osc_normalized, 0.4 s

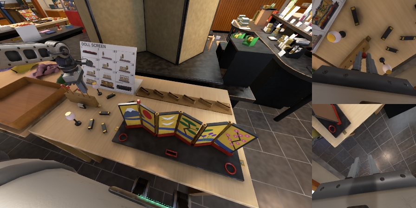R 390 -431 262, 0 0 -100, 91 -42 0, 24. L 432 522 132, 0 0 -100, -86 -50 0, 14. Base. Head 16 48. Camera 116 22 505, 64 18 -74, 28 -96 0

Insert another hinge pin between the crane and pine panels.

[0.000, 0.000, 0.000, 0.000, 0.000, 0.000, 0.55, -0.005, -0.001, 0.221, 0.000, 0.000, 0.000, 0.99, 0.000, 0.000, 0.000, 0.000, 0.000]
